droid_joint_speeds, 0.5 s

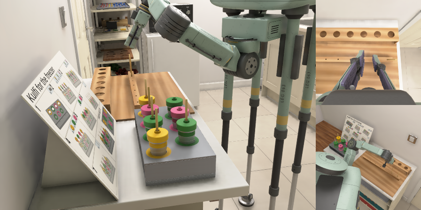R joints 8 118 64 108 85 104 94, 450 -433 1068, 42 -26 -87, -54 -84 -1, 22. Torso joints 577. Base. Camera 1230 656 1296, -60 -71 -37, -75 66 -4

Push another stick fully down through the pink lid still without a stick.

[0.13, -0.06, 0.14, 0.01, 0.10, -0.13, 0.04, 0.82, 0.000, 0.000, 0.000, 0.000]
